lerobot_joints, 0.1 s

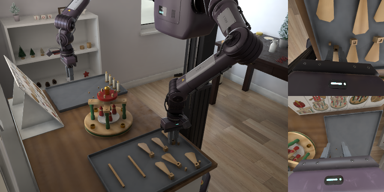R joints 94 41 -124 79 -59 8 -51, 536 -298 170, 0 0 -100, -1 -100 0, 34. L joints 64 59 -123 107 -38 -27 27, 285 274 22, 0 0 -100, 98 -21 0, 16. Torso joints 911. Base. Camera 884 911 747, -49 -71 -50, -83 56 2
{"right_j1.pos": 93.8, "right_j2.pos": 41.4, "right_j3.pos": -124.2, "right_j4.pos": 78.9, "right_j5.pos": -59.0, "right_j6.pos": 8.3, "right_j7.pos": -50.5, "right_grip.pos": 31, "left_j1.pos": 64.4, "left_j2.pos": 59.0, "left_j3.pos": -123.2, "left_j4.pos": 106.9, "left_j5.pos": -38.2, "left_j6.pos": -26.7, "left_j7.pos": 26.8, "left_grip.pos": 14, "t1.pos": 910.7, "forward.pos": 0.0, "left.pos": 0.0, "turn_left.pos": 0.0}

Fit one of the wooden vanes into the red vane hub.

{"right_j1.pos": 93.8, "right_j2.pos": 41.4, "right_j3.pos": -124.2, "right_j4.pos": 78.9, "right_j5.pos": -59.0, "right_j6.pos": 8.3, "right_j7.pos": -50.5, "right_grip.pos": 31, "left_j1.pos": 64.9, "left_j2.pos": 59.5, "left_j3.pos": -123.0, "left_j4.pos": 107.7, "left_j5.pos": -38.9, "left_j6.pos": -26.8, "left_j7.pos": 27.0, "left_grip.pos": 0, "t1.pos": 910.8, "forward.pos": 0.1, "left.pos": 0.0, "turn_left.pos": 0.0}
